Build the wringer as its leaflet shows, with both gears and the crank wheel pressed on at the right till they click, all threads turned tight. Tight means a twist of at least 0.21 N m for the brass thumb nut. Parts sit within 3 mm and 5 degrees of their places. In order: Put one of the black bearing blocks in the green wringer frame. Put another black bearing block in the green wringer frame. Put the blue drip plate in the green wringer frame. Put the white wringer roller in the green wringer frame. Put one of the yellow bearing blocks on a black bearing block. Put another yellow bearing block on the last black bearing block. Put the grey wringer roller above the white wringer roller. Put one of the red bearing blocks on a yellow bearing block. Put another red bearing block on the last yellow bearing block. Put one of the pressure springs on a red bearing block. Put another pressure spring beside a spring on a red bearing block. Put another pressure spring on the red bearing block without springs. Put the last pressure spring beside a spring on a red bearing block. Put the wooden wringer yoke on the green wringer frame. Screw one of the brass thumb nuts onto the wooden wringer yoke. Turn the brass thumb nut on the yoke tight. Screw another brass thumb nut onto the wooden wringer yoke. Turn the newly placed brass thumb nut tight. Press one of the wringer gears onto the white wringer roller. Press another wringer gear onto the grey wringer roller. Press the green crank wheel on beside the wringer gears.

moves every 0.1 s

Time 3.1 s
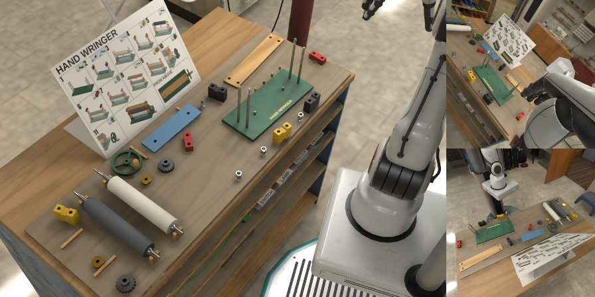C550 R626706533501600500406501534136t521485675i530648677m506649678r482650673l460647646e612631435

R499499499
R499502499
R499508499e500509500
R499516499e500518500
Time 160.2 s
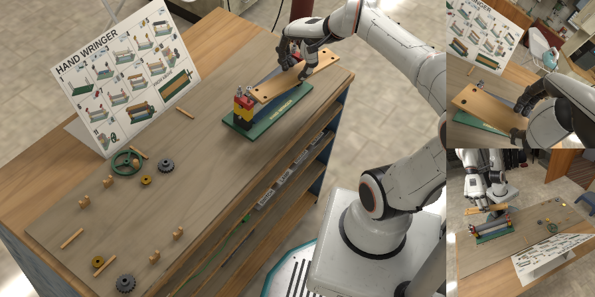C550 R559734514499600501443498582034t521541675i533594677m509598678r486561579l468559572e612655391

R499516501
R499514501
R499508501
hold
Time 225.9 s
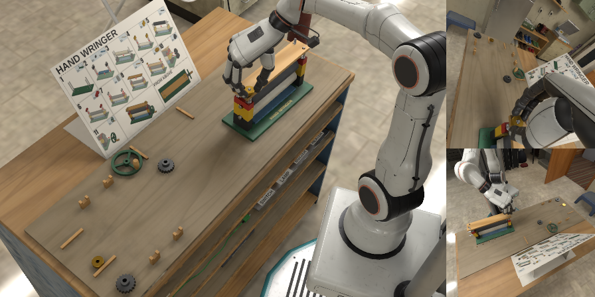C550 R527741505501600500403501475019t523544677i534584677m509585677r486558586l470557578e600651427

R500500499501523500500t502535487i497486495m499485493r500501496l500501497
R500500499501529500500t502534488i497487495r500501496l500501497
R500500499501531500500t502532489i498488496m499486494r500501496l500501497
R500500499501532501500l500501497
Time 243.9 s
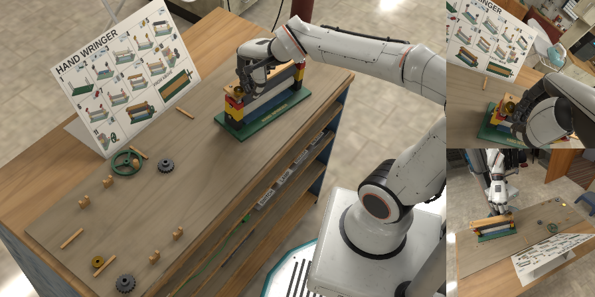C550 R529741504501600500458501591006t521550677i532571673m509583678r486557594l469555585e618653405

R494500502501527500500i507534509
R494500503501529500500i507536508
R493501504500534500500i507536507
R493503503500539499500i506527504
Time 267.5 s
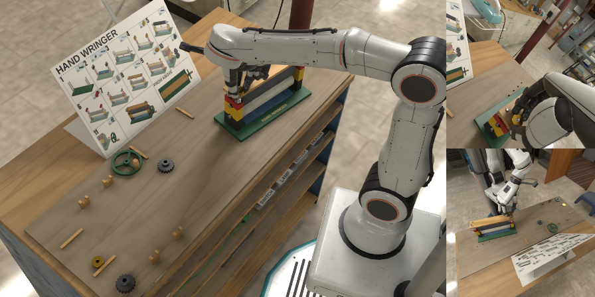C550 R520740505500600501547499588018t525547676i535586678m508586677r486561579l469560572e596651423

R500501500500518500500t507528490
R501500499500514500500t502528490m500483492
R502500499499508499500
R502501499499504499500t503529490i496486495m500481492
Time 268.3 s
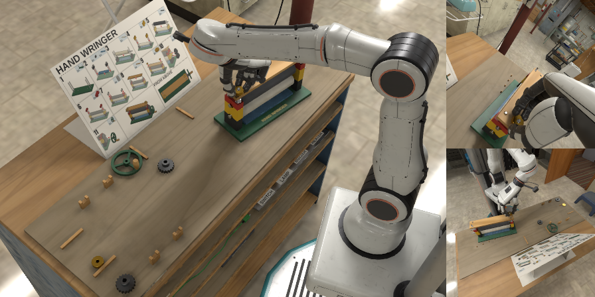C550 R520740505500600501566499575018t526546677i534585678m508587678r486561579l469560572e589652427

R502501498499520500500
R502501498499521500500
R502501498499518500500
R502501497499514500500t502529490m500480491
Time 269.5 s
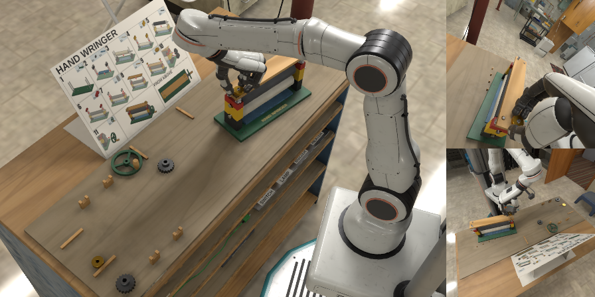C550 R520740505500600501588499548021t525545677i534585677m510590679r486561579l469560572e580655433

Rt500498499i499501499m500502499
R502501498499500500500t499494500i499505500m500505500r500499502l500499502
Rt497495500i499507500m499505499
Ri499507501m499505500r500497508l501497507
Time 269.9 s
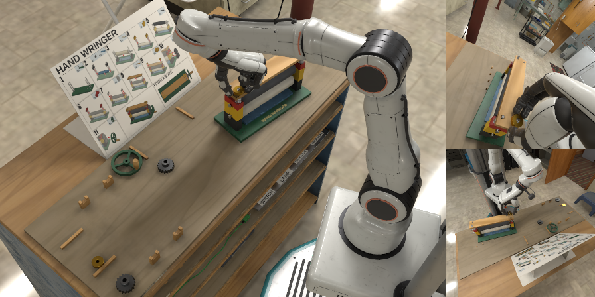C550 R520741505500600500588500547031t525540676i533591677m510594678r486560581l468559573e580655433

Rt497499500i500506501m499503500r500498506l501498504
Ri500506501m499500500l501498508
R501500500m500498500r500500503
Rr500500503l501499506
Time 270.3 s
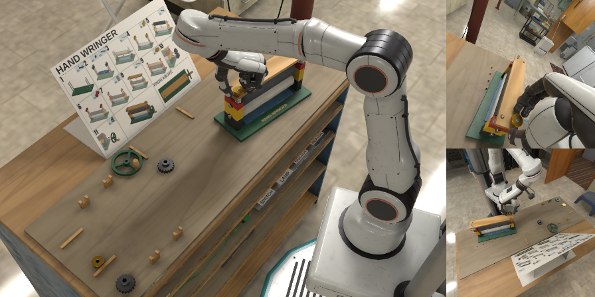C550 R520740505500600500588500547035t522539676i533595678m509596678r486558588l469556581e580655433

Rr500500503l501500503
Rr500500503
Rt499499500i501502501r500500503
hold
Rr500499502
Ri501501500
R501500501500499500500
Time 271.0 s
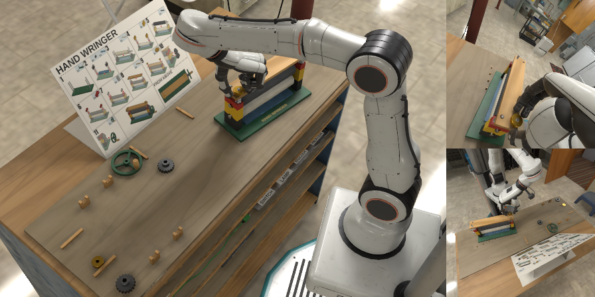C550 R520740505500600500588499547035t521538676i534596678m509594678r486557593l470556584e580655433

R501498501500493500500
R501496500500487500500
R501493499500483500500i500499500
R501490500500482501500
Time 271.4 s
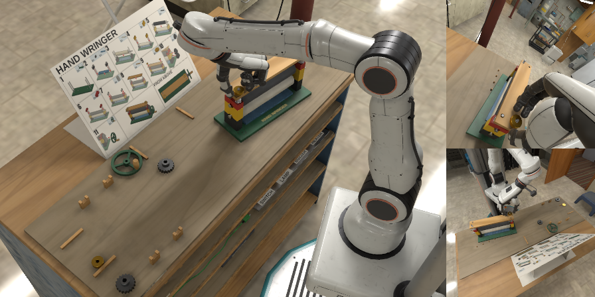C550 R520739505501600500579499562036t521538676i534596678m509594678r486557594l470556584e584653430

R501489500500482501500
R501489499500482500500t500499500m500501500
R498489497501482500500
R495488494501481501500
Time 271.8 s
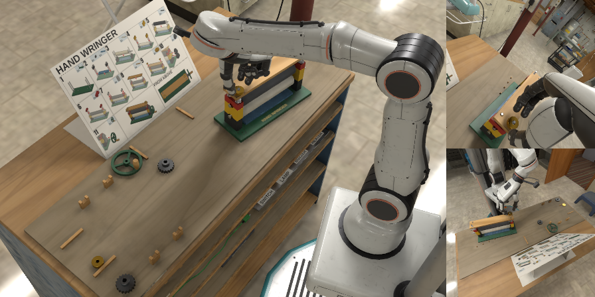C550 R519735504501600500558499581036t521538676i534595678m509595678r486557594l470556584e593651425

R490489487500482501500m500501500
R486491481500482500500
R482492478500482500500
R481493476500482501500
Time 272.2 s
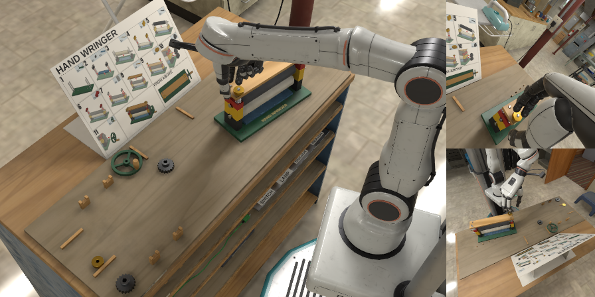C550 R513731497501600500533499594037t521537676i534595678m509596678r486557594l470556584e599651421

R481495476500482501500
R480498476500482501500
R480501476499482501500
R480504476499482501500
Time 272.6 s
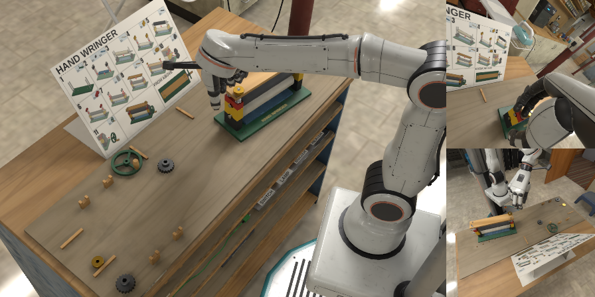C550 R504730486501600501506499600037t521537676i534595678m509596678r486557594l470556584e603650419

R481506477499482501500
R481509476499482501500
R480509476499482501500
R481510477499482501500
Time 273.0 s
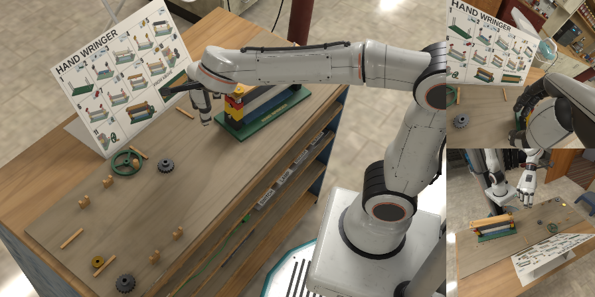C550 R496733477502600501481499598037t521537676i534595678m509596678r486557594l470556584e604650419

R481510476499482502500
R481509476499482502500
R480509476499482501500
R480510477499482501500
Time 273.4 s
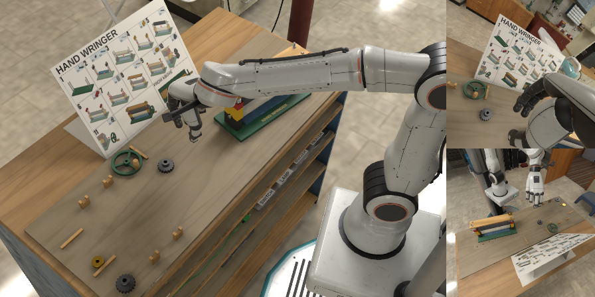C550 R487737467501600501454500589037t521537676i534595678m509596678r486557594l470556584e604650419

R480510477499482501500
R481510477499482502500
R481509477499482502500
R481509477499482501500
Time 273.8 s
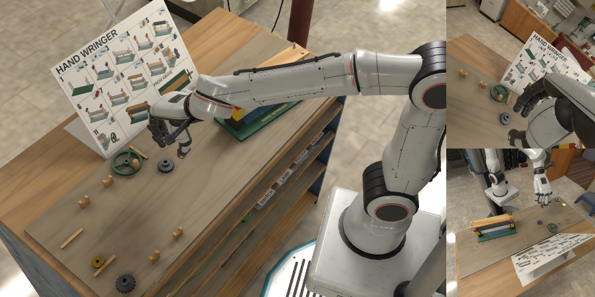C550 R478742456501600501431500573037t521537676i534595678m509596678r486557594l470556584e601650419

R480510477499482501500
R480510476499482501500
R480509477499482501500
R480509476499482501500
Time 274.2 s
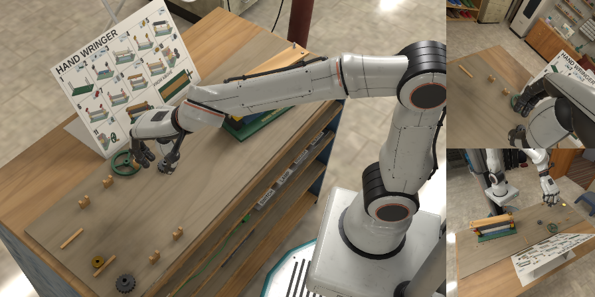C550 R467747444501600502412500547037t521537676i534595678m509596678r486557594l470556584e596651420

R480510477499482502500
R480510477498482502500
R480509478498483501500
R480509477499482501500
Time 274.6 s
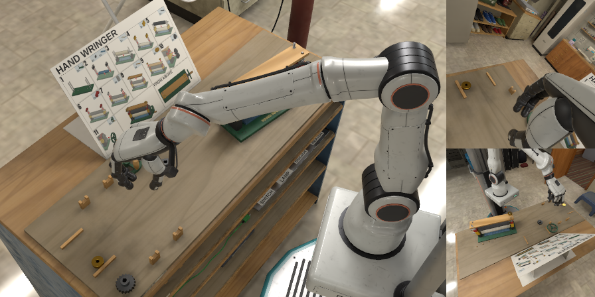C550 R459751435501600502403500524037t521537676i534595678m509596678r486557594l470556584e588652420

R481509477499482501500
R481510477498482501500
R480510476498482501500
R480509476498482501500
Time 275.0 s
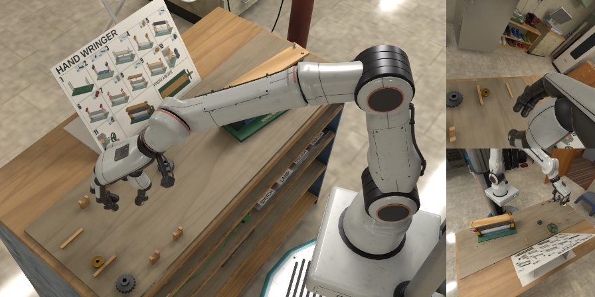C550 R449756423501600502400501493037t521537676i534595678m509596678r486557594l470556584e577655421

R480509477498482501500
R480509478498482501500
R480510476498482501500
R480509476498482501500
